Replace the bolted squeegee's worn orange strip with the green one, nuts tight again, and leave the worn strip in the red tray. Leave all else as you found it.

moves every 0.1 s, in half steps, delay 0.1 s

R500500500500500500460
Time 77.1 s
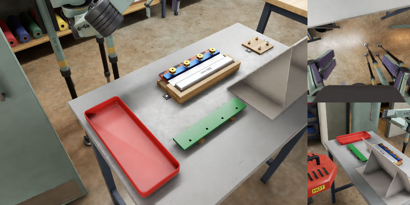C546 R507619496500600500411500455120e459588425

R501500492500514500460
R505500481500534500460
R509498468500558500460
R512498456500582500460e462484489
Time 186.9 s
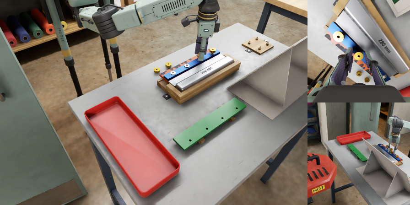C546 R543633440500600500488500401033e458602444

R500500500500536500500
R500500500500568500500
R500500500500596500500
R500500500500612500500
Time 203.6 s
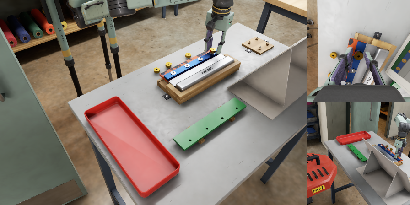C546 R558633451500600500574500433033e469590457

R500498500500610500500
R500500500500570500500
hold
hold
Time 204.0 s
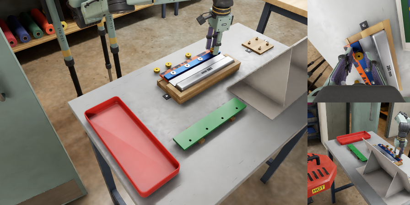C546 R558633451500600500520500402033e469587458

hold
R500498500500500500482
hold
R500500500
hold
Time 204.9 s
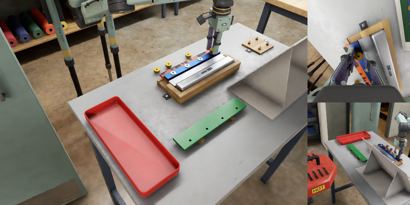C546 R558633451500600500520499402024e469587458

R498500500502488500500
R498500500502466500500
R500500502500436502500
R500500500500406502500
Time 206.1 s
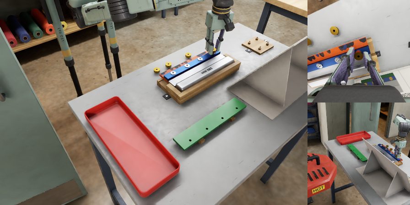C546 R557633451500600500591500541024e470593455

R502500500500386500500
R502500500500382500500
R502500500500382498500
R502500500500384498500
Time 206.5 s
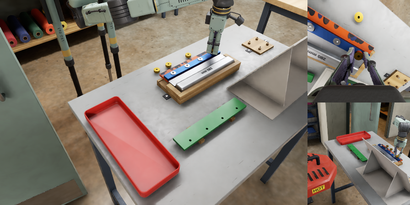C546 R557633451499600500526500596024e471596455

R502500500500382500500
R502500500500382500500
R502500502502380500500
R502500502502384500500
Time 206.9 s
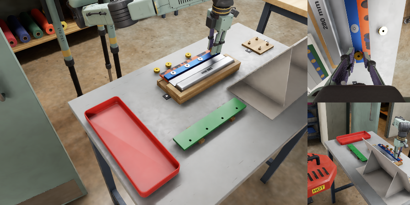C546 R557633451500600499442500581024e471598454

R502500502502384500500
R502500502500382500500
R502500502500382500500
R502500502500380500500
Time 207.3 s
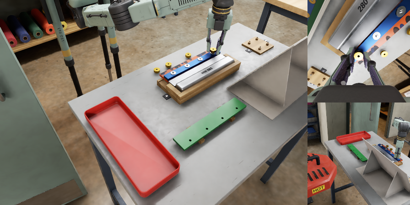C546 R557633451500600500400500508024e471599453

R502500502500380500500
R500500502500382500500
R500500502500384500500
R500500502500384500500
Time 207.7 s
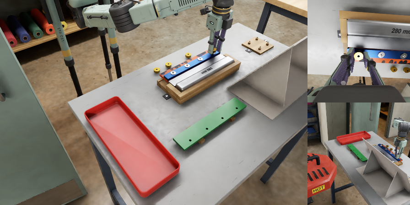C546 R558633451500600500431500427024e472601453

R500500502500410500500
R500500502500456500500
hold
hold
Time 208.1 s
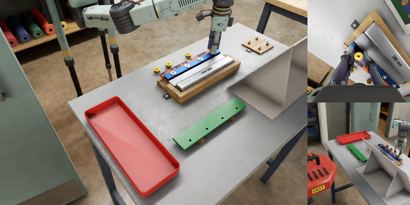C546 R558633451500600500488500401024e472602453

R500500502500500500510
R500500502500500500509
hold
hold
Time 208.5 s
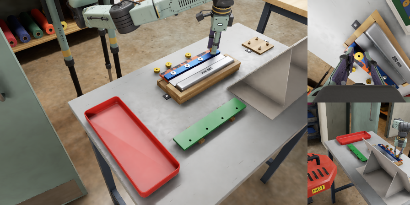C546 R558633451500600500488500401031e472602453

R500500498500504500500
R500500500500524500500
R500500500500550500500
R500500500500580500500
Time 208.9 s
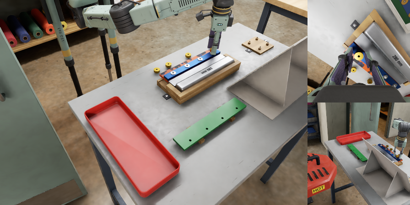C546 R558633451500600500481500402033e472602453

R500500500500602500500
R500500500502616500500
R500500500502616500500
R500500498500616500500
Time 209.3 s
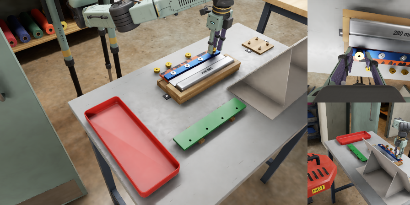C546 R558633451500600500421500439033e472600453

R500500500500616500500
R500500500500616500500
R500500500500618500500
R500500500500618500500
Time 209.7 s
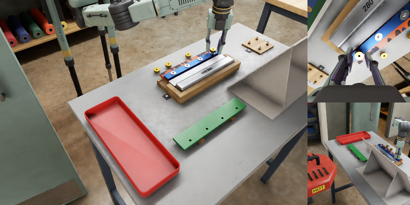C546 R558633451500600500402500522033e471599454

R500500500502616500500
R500500500502616500500
R500500500500616500500
R500498500500618500500
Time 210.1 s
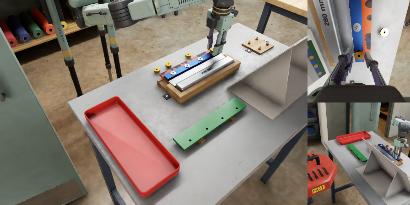C546 R558633451500600500455500589033e471597454

R498500500500618500500
R500500500500618500500
R500500502500614500500
R500500500500614500500
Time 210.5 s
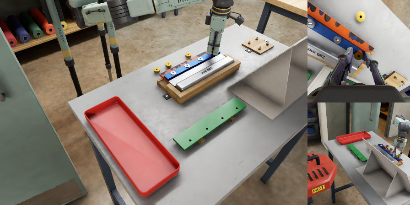C546 R558633451500600500542500591033e470595455

R500500500500616500500
R500500500500618500500
R500500500500616500500
R500500500500618500500
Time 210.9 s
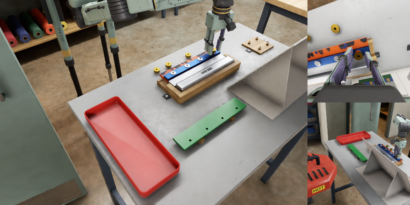C546 R558633451500600500596500527033e470592456

R500500500500616500500
R500498500500618500500
R500500500500616500500
R500500500500616500500
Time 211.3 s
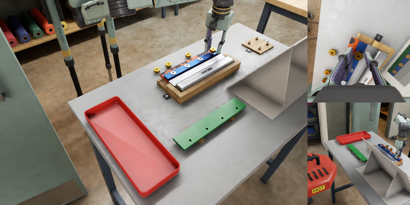C546 R558633451500600500581500442033e469590457

R500500500500606500500
R500500500500568500500
R500500500500526500500
hold
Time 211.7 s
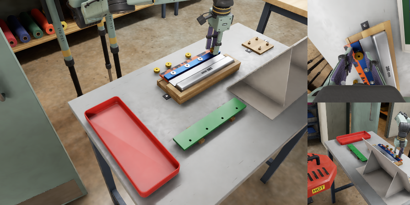C546 R558633451500600500522500402033e469587458

hold
R500500500500498500482
hold
hold
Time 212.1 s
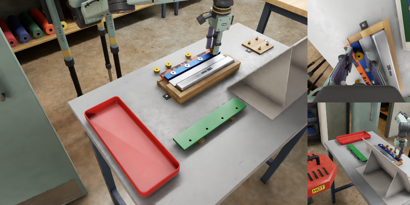C546 R558633451500600500520500402032e469587459

hold
hold
hold
hold
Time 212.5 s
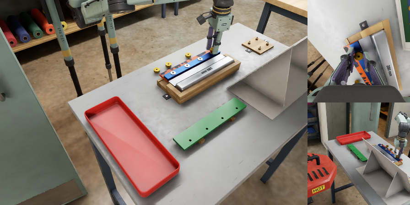C546 R558633451500600500520500402024e469587458

hold
R500500500502496500500
R500500500502478500500
R500500500500452500500
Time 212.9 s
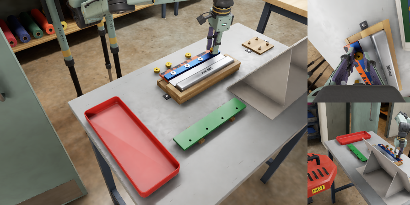C546 R558633451500600500521500402024e469587458

R500500500500422500500
R500500500500396500500
R500500500500384500500
R500498500500382500500
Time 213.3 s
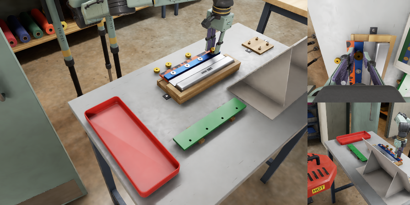C546 R558633451500600500570500428024e469589457

R500500500500382500500
R500500500500386500500
R500500500500382500500
R502498498500382500500
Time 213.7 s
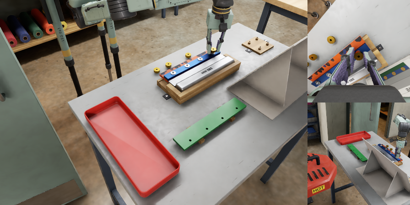C546 R557633451500600500600500508024e469592456

R502498500500380500500
R502498500500382500500
R502498500500384498500
R502498500500386498500
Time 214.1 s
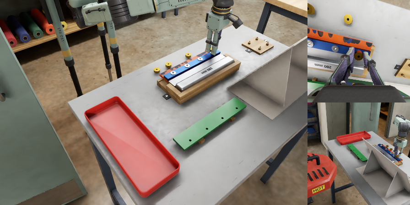C546 R557633451499600500556500583024e470595455

R502498500500384498500
R502498500500382498500
R502498502500380500500
R502498502500384500500
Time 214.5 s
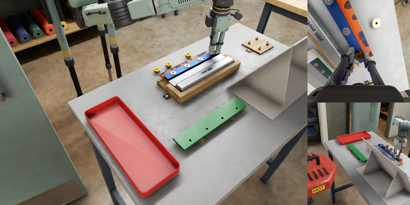C546 R557633451500600500471500596024e471597454

R502498502502384498500
R502498502502384500500
R502498502500384500500
R502498502500386500500
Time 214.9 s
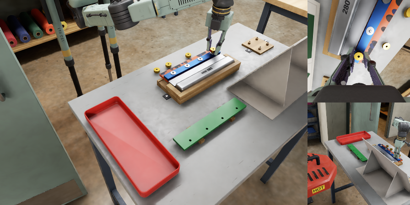C546 R557633451500600500408500538024e471599454

R502498502500382500500
R501498504500382500500
R500498502502382500500
R500498502502382500500
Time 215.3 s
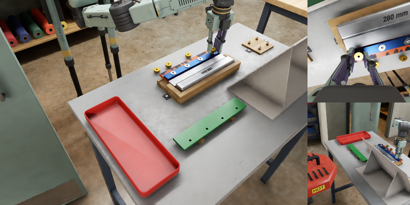C546 R558633451500600500411500454024e472600453

R500498502500384500500
R500498502500392500500
R500498502500432500500
hold
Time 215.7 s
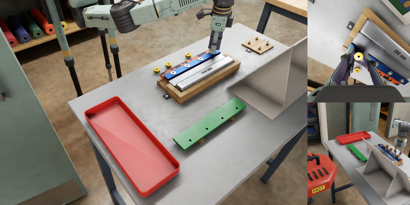C546 R558633451500600500478500402024e472601453

R498498502500496500500
hold
hold
R500498500500500500510
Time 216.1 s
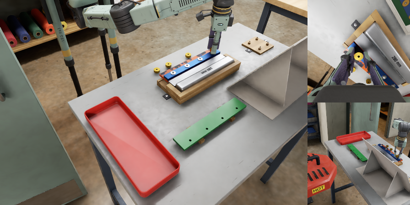C546 R558633451500600500488500401024e472602453

R500498500500500500509
hold
hold
R500502500500510500500
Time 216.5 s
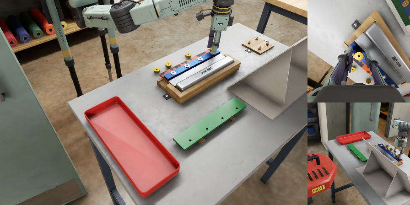C546 R558633451500600500489500401033e472601453

R500502500500530500500
R500500500500558500500
R500500500500588500500
R500500500500608500500
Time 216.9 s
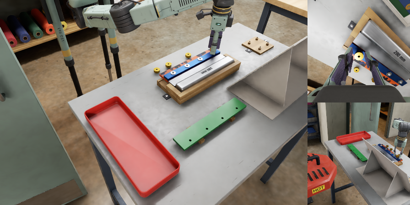C546 R558633451500600500466500406033e472601453

R500500498500614500500
R500500498500620500500
R498500500500618500500
R500500500500618500500
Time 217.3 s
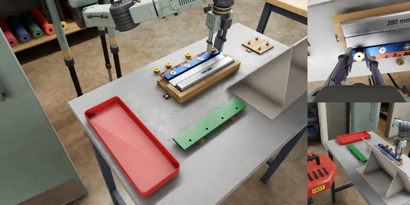C546 R558633451500600500407500463033e472600454

R500500500500618500500
R500500502500620500500
R500500500500616498500
R500500500500614498500
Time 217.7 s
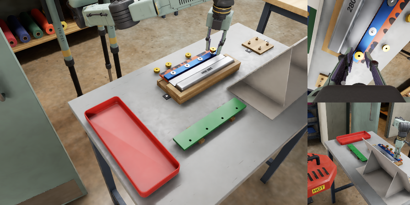C546 R558633451499600500413500550033e471598454

R500500500502618500500
R500500500500616500500
R500498500500616500500
R500500500500616500500
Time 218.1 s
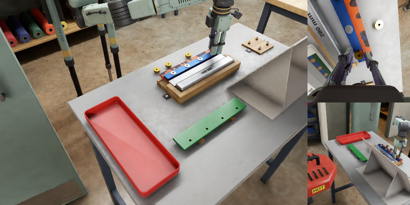C546 R558633451500600500483500599033e471596454

R500500500500616500500
R500500500500616500500e498496500
R500500500500618500500
R500500500500616500500
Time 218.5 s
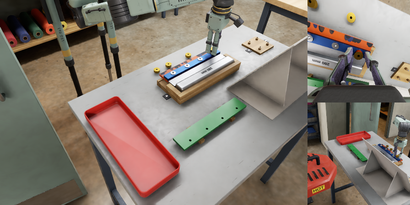C546 R558633451500600500565500576033e470595455

R500500500500618500500
R500500500500616500500
R500500500500618500500
R500500500500616500500
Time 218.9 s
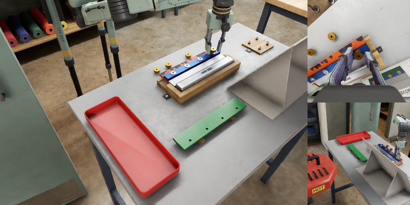C546 R558633451500600500600500497033e470593456

R500500500500614500500
R500498500500618500500
R500498500500616500500
R500500500500598500500
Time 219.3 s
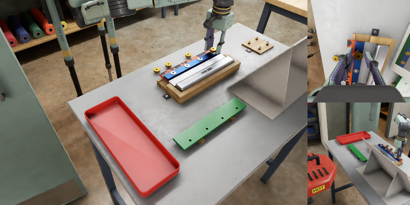C546 R558633451500600500561500421033e469590457

R500500500500552500500
hold
hold
R500500500500500500482
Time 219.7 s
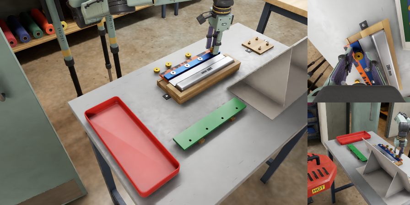C546 R558633451500600500520500402033e469588458

hold
hold
hold
hold
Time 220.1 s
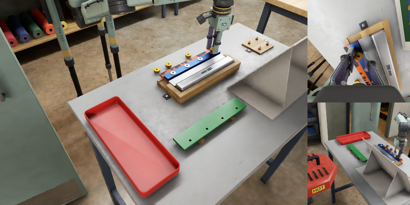C546 R558633451500600500520500402024e469588458

hold
hold
hold
R500500500500498500500
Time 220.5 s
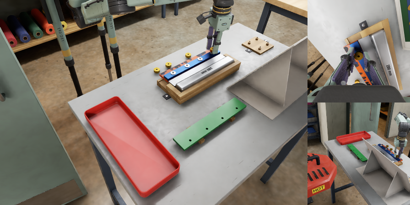C546 R558633451500600500520500402024e469588458

R500500500500480500500
R500500500500458500500
R500500500500428500500
R500500500500400500500
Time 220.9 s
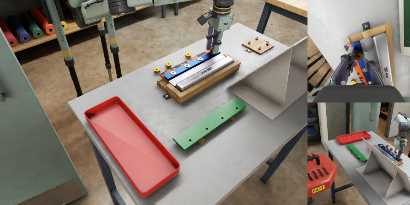C546 R558633451500600500535500406024e469589458

R500500500500386500500
R500500500500384500500
R500500500500382500500
R500500500500382500500
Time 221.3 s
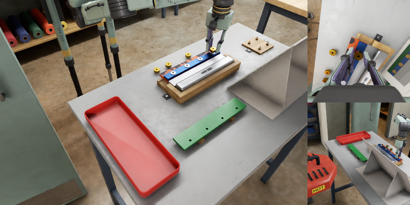C546 R558633451500600500592500461024e469591456

R500500498500384500500
R500500498500382500500
R502500500500384500500
R502500500500384500500
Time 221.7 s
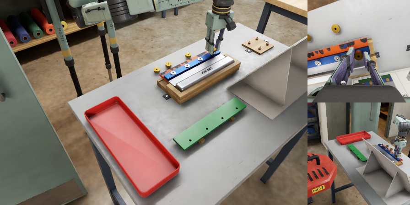C546 R557633451500600500588500547024e470594455

R502500500500382500500
R502500500500384500500
R502500500500384498500
R502500500500382498500
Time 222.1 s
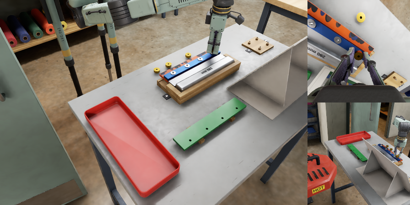C546 R557633451499600500520500598024e471596454

R502500500500382500500
R504500499500382500500
R502500502500382498500
R502500502502382498500
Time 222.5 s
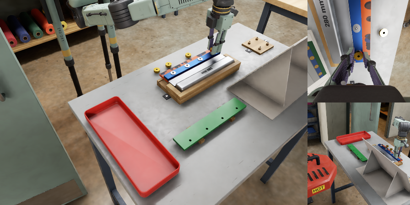C546 R557633451499600500437500578024e471598454

R502500502502384500500
R502500502500382500500
R502500502500384500500
R502500502500384500500
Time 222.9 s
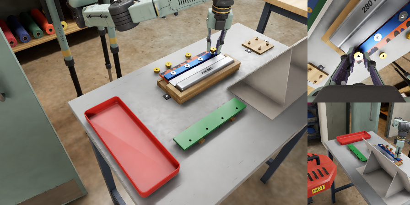C546 R557633451500600500400500500023e471600453

R502500502500380500500
R500500502500384500500
R500500502500384500500
R500500502500384500500
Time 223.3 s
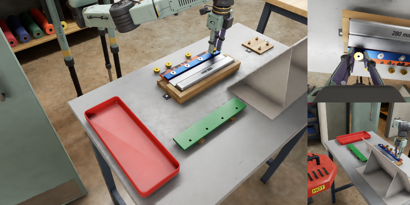C546 R558633451500600500436500423023e472601453

R500500502500424500500
R500500502500470500500
hold
hold
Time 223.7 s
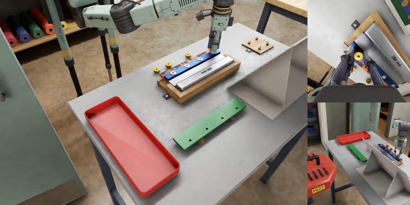C546 R558633451500600500489500401023e472602453

R500500502500502500510
R500500502500502500509
R500500502500500500500
hold
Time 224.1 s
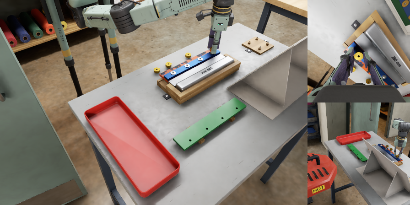C546 R558633451500600500488500401027e472602453

R500500498500502500500
R500500498500528500500
R500500500500560500500
R500500500500588500500
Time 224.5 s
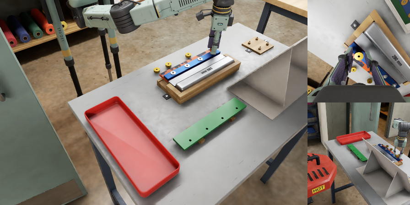C546 R558633451500600500480500402033e472602453

R500500500500606500500
R498500500500616500500
R498500500500620500500
R500500500502618500500
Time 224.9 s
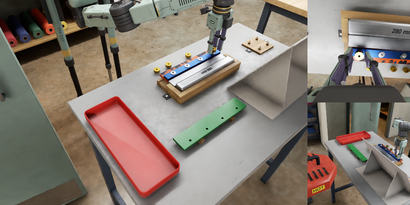C546 R558633451500600500418500443033e472600453

R500500500502616500500
R500500498500618500500
R500500500500618500500
R500500502500620500500
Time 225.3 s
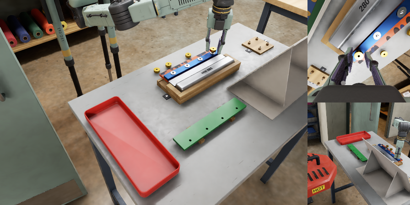C546 R558633451500600500404500528033e471599454

R500500500500614500500
R500500500500580500500
R500500500500532500500
R500500500500506500500
